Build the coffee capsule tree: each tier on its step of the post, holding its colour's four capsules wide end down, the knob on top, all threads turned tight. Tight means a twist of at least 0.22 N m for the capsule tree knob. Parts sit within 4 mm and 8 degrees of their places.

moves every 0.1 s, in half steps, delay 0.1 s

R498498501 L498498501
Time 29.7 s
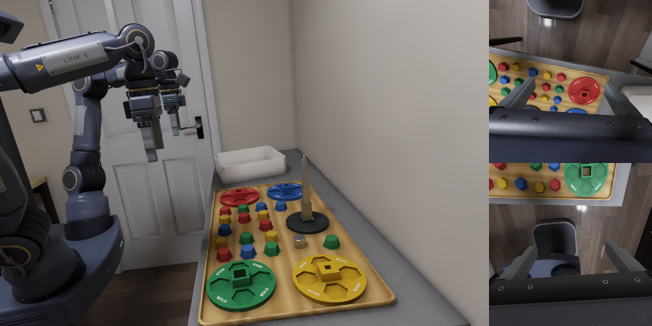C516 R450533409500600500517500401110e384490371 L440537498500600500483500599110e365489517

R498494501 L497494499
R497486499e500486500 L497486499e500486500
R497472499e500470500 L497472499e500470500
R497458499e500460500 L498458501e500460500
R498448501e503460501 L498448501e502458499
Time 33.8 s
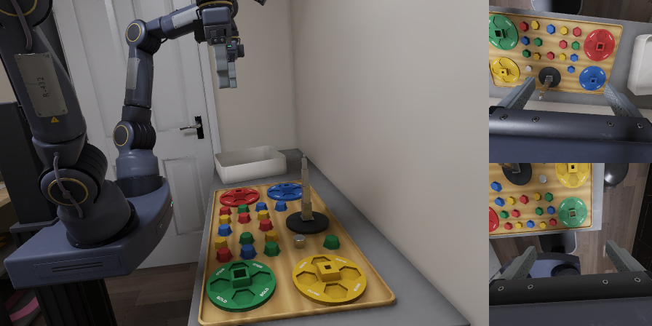C516 R494500401500600500506500400110e424457369 L494504490500600500494500600110e420456516

hold
hold
R493524509500496500460 L502522495500506500460
R488550519500492500460 L504550488500514500460
R483574530500486500460 L508574480500522500460
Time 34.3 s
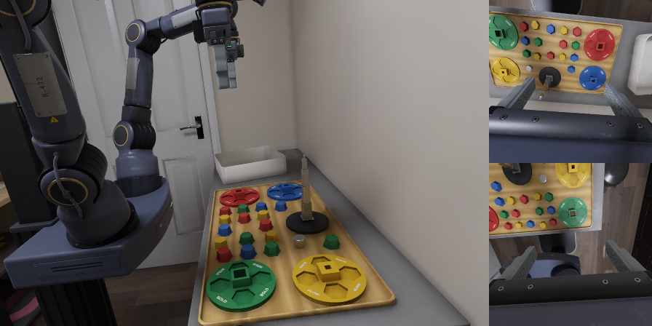C516 R493502401500600500507500400110e423457369 L494505489500600500495500600110e421456516

R481588537500484500500 L511586477500526500500
R478598540500484500500 L513594476500528500500
R479596537502484499460 L513594476499528498460
R478596538502482499471 L513594476499528498470
R479594537500482500500 L511590477499528498500
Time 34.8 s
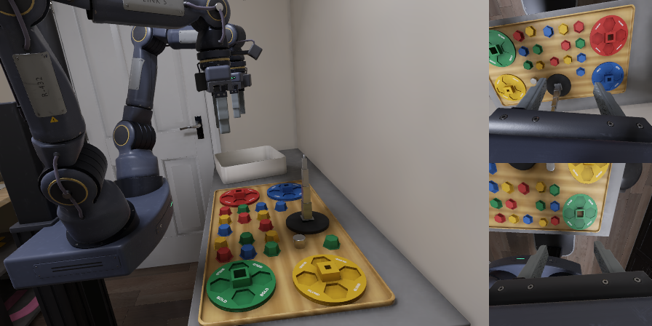C516 R488528411500600500522500403058e424457369 L497531483500600500521500598060e428457514

R478598540500482500500 L512594474500528500500
R479594537502484499500 L513592476500526500500
R479594537501484497500 L511592477499526498500
R478596538500484500500 L511592477499528498500
R480596539500484500500 L513592476500528500500
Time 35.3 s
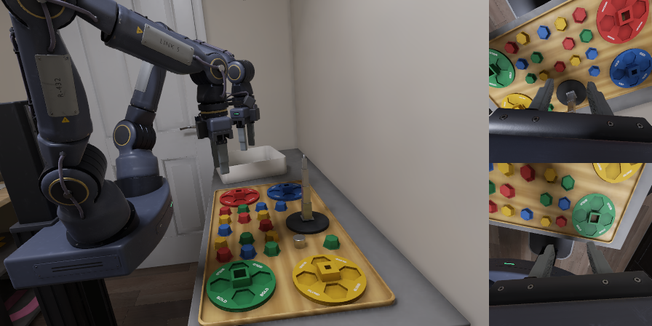C516 R483555422500600500538500407051e436459374 L501556476500600500545500589052e442462509

R480596539500484500500 L512594474500528500500
R479594537502482499500 L513592476499528498500
R479596537502482499500 L511592477499528498500
R479596537500484500500 L513592476500526500500
R479596537500484500500 L512594474500528500500
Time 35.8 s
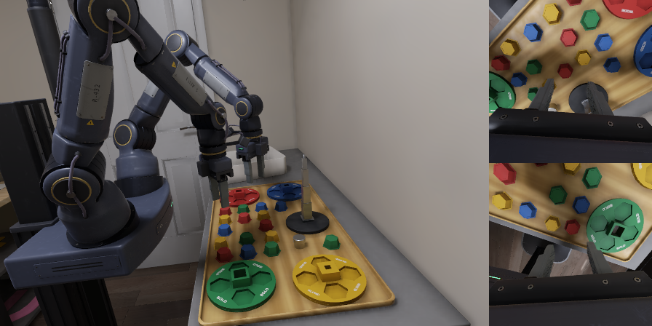C516 R479579431500600500551500414051e452464383 L505579470500600500565500576052e455470504

R479594537501484497500e567546574 L513592476499528498500
R479592537501484497500e559550581 L511588477499526498500
R483574530500486500500 L510572481499522498500
R488552521500490500500 L506550487500516500500
R491528512 L501526491
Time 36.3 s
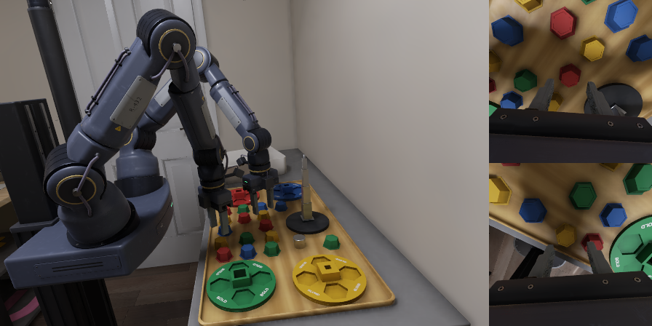C516 R474605441499600500563500423051e470478406 L509605464500600500582500557052e471486496

hold
L498498501499500498500
L498498501
hold
hold
